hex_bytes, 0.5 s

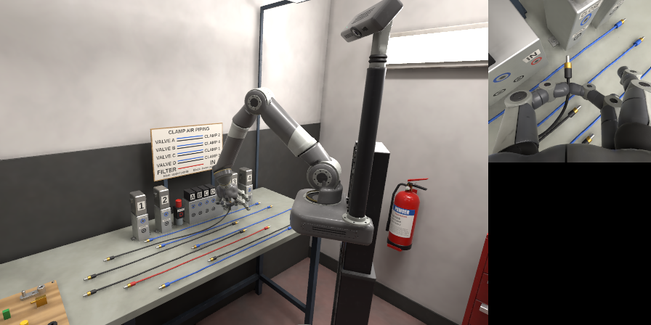R -61 641 1431, 13 86 50, 99 -14 -1, 0, tips 0 -13 159, 30 94 176, 0 7 163, -30 94 176. Base. Camera 720, 1 27 96, 100 -2 0

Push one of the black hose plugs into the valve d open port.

67F70C6209D38FB299FFF800800800800800800800800800800800800800800800
